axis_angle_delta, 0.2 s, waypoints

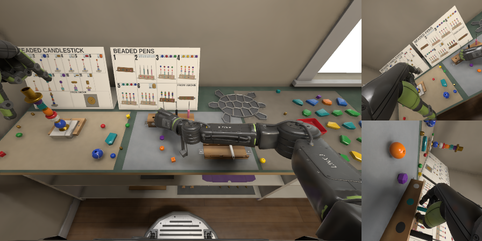R 549 76 55, 87 3 -50, 1 100 8, 11, tips 13 29 124, 15 67 125, 7 43 73, -10 40 65, -22 39 59. L 339 320 367, 0 0 -100, -100 0 0, 72, tips 15 12 123, 16 -105 124, 6 -44 75, -10 -40 67, -21 -39 60. Base. Head 0 50. Camera 98 2 566, 64 0 -77, 0 -100 0

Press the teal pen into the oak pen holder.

right position: -3.2 -1.4 1.8; rotation: 0.07 0.88 0.47 0.3; gripper: 1.5; thumb: 0.4 -0.3 0.1; index: 0.0 0.0 0.0; middle: 0.0 0.0 0.2; ring: 0.0 0.0 0.2; little: 0.0 0.0 0.1
left position: 0.0 0.0 0.0; rotation: 0.81 -0.58 -0.01 0.1; gripper: 7.2; thumb: 0.0 0.0 0.0; index: 0.1 0.0 0.0; middle: 0.0 0.0 0.0; ring: 0.0 0.0 0.0; little: 0.0 0.0 0.1
base: 0.0 0.0 0.0
